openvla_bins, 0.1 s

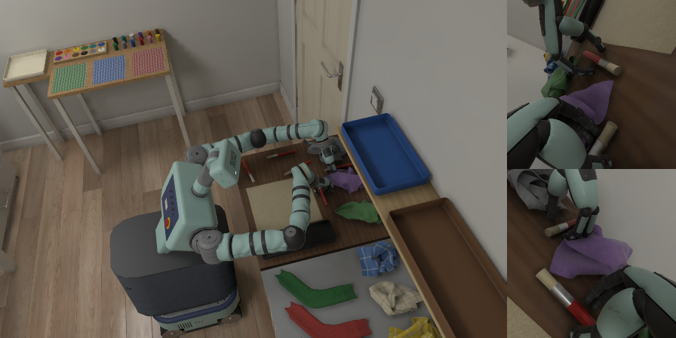R 300 99 1830, 9 64 77, 97 -23 8, 30, tips 13 18 104, 18 60 105, 3 60 105. L 356 -5 1910, 36 55 75, -22 -73 64, 26, tips 13 -20 104, 18 -58 105, 4 -58 105. Base. Camera 2262, -9 -64 -76

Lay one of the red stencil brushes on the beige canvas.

128 128 128 128 128 128 94 128 128 128 128 128 128 128 128 128 128 128 128 128 128 128 81 128 128 128 128 128 128 128 128 128 128 128 128
